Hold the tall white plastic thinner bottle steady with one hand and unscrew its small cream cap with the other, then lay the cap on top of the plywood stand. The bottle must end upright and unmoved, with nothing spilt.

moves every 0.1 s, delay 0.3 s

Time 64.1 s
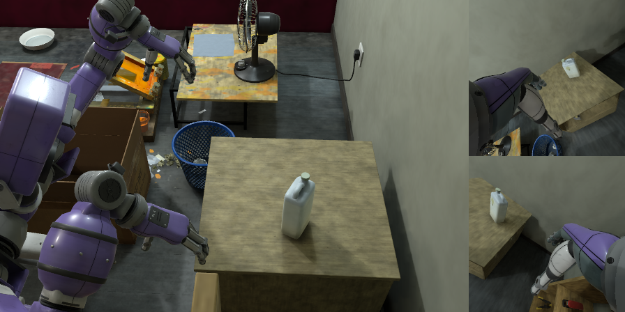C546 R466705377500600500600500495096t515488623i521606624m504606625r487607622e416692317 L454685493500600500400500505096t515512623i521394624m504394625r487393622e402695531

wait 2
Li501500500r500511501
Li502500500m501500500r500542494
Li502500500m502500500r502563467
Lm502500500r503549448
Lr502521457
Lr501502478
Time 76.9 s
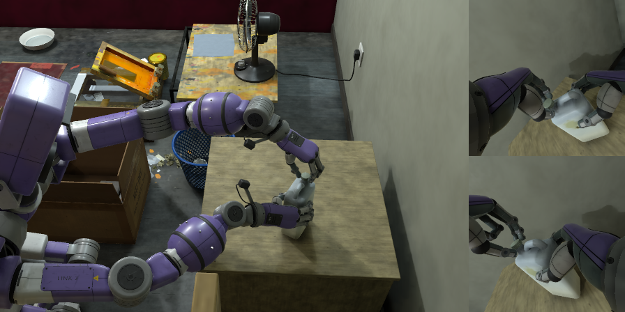C546 R539756448548542577585500448054t515511624i522580625m505580625r488581622e439736375 L545740457523597495409523533020t514473624i523437625m507438625r490460566e442715488

Rt500535492 L501499499490460502500t504483496r500500497
L501499499491460502500
L501499499491461502500t505483495r500500497
L501499500492464501500
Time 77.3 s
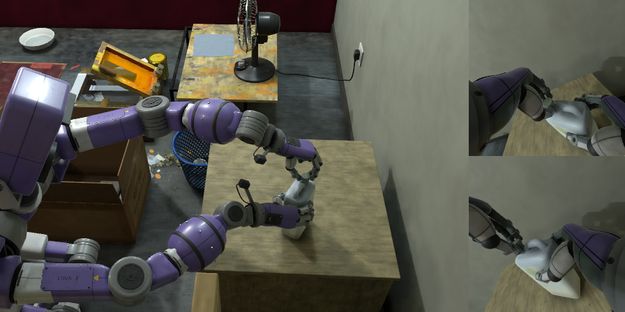C546 R539756448548542577585500448054t515511624i522580625m505580625r488581622e439736375 L544740457523597494406521474017t513471624i524438624m506439624r490460562e443713486

L501499500493469501500r500499497
L500500500495478501500
L499500499498490501500t510483495r500499498
hold
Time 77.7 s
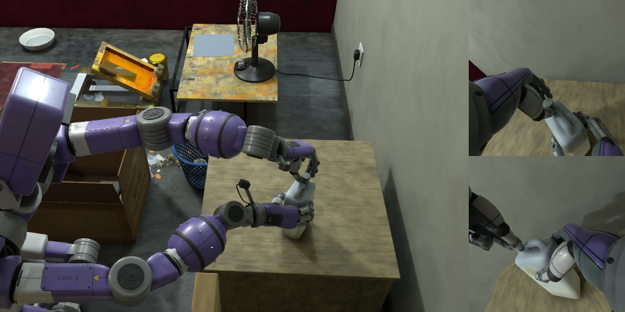C546 R540756448548542577585500447054t516511624i522580625m505580625r488581622e439736375 L545740457524597495432513428017t510471624i524439624m506439624r490459558e446710467

L501500499
Lt510484496i498508498r500498499
hold
Lt511485496
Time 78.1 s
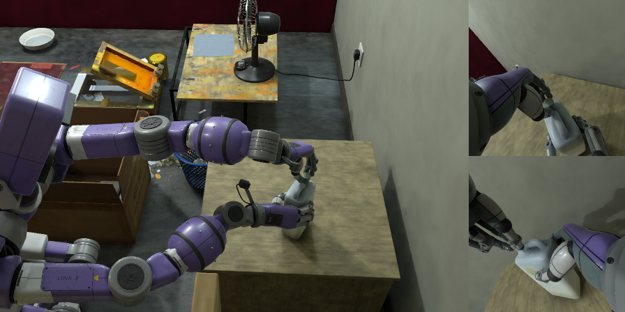C546 R540756448548542577585500448054t516511624i522580625m505580625r488581622e439736375 L545740457524597495438511422016t510470623i524438624m506439624r490458556e446708461

L500501500500501500500t505493499i500504499m500503499r500501500
L500501500500503500500t499500500i501500500m500499500
L501501500502510500500t500501500i500499500
L501501499504521499500t500501500i500498500m500498500e498505540
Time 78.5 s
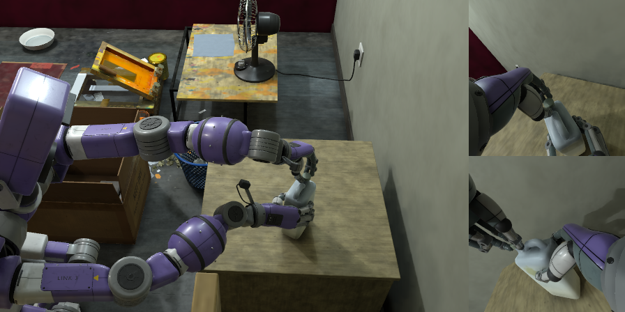C546 R540756448548542577585500448054t516511624i522580625m505580625r488581622e439736375 L545740457524597496438512423016t510470623i523438625m506439624r490457556e446709462

L500502500506530499500t501501500i500497500m500498500
L499502500508537499500t501502500i500496500m500497500
L500501500509541499500t500502499m500497500
L500500501510541498500e493505529
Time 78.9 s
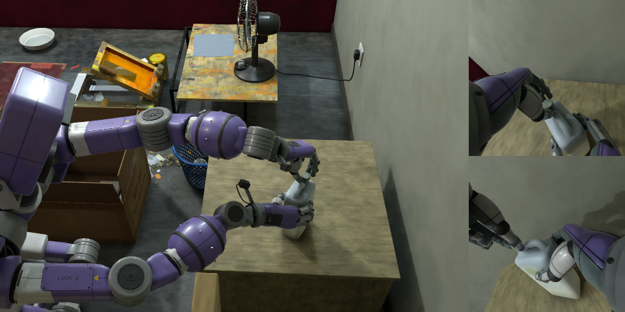C546 R539756448548542577585500448054t515511624i522580625m505580625r488581622e439736375 L545740457524597495419517444022t510473624i524436625m506437624r490458556e445711476

L500500500509540498500t501501500i500499500m500498500r500501503
L500500501509541498500t503501501i500498500m500497501r500501505
L501500501508537498500t504500501r500500507
L501500500507533498500t503500501r500501506
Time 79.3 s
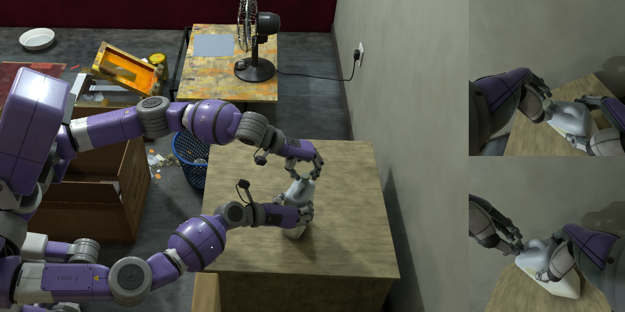C546 R539756448548542577585500448054t516511624i522580625m505580625r488581622e439736375 L544740457523597496403524504027t510475623i524433625m506434624r490458556e442714489

L501499500507530499500m501499500r500501505
L500500500508525497500t501500500
L499501498509518495500
L500502500507510496500
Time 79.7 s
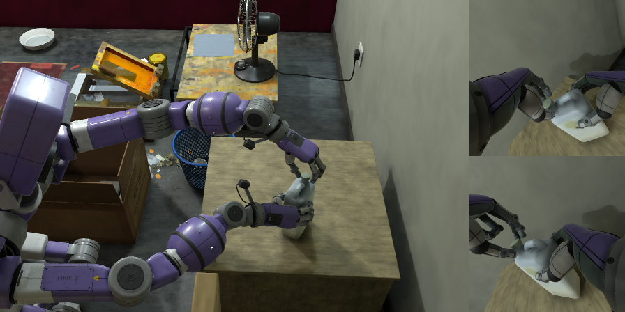C546 R539756448548542577585500448054t516511624i522580625m505580625r488581622e439736375 L545740457523597495419522554029t514476624i524431625m506431625r490460564e444713483

L500500499
hold
L500500501500500500500
hold
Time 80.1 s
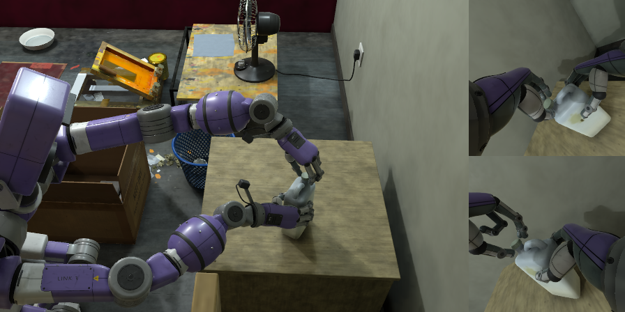C546 R539756448548542577585500448054t516511624i522580625m505580625r488581622e439736375 L545740457528596499431521570030t515476624i524431625m507431625r490460566e445712479

Lt500499500m500501500
Lt500495500i500504500m500504500
L501501500499498501500m500504500
Lt500496500i500504500m500504500
